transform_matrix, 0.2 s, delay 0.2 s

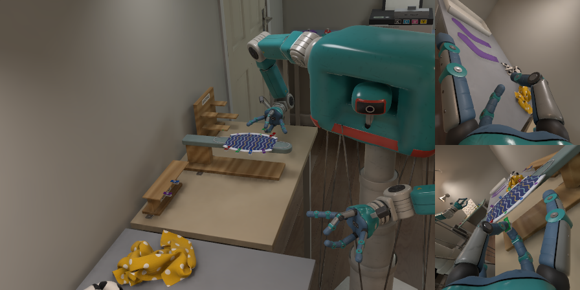R 13 -485 127, 94 32 -10, -6 -11 -99, 0, tips 0 -7 122, 76 0 121, 0 7 121, -81 0 120. L 535 159 245, 94 -34 -9, 8 -4 100, 18, tips 0 16 123, 95 0 110, 0 -16 123, -96 0 109. Base. Camera 1278 649 988, -58 -66 -48, -71 70 -10
right matrix: 0.328 -0.063 0.943 0.013 -0.941 -0.111 0.320 -0.485 0.084 -0.992 -0.096 0.127; gripper: 0.000; thumb: 0.000 -0.007 0.122; index: 0.076 0.000 0.121; middle: 0.000 0.007 0.121; ring: -0.081 0.000 0.120
left matrix: 0.342 0.081 0.936 0.535 0.940 -0.040 -0.340 0.159 0.010 0.996 -0.090 0.245; gripper: 0.018; thumb: 0.000 0.016 0.123; index: 0.095 0.000 0.110; middle: 0.000 -0.016 0.123; ring: -0.096 0.000 0.109
base: 0.000 0.000 0.000

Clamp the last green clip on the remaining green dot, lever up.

right matrix: 0.328 -0.063 0.943 0.021 -0.941 -0.111 0.320 -0.482 0.084 -0.992 -0.096 0.127; thumb: 0.000 0.017 0.104; index: 0.075 0.000 0.121; middle: 0.000 -0.023 0.095; ring: -0.085 0.000 0.117
left index: 0.097 0.000 0.108; ring: -0.096 0.000 0.108
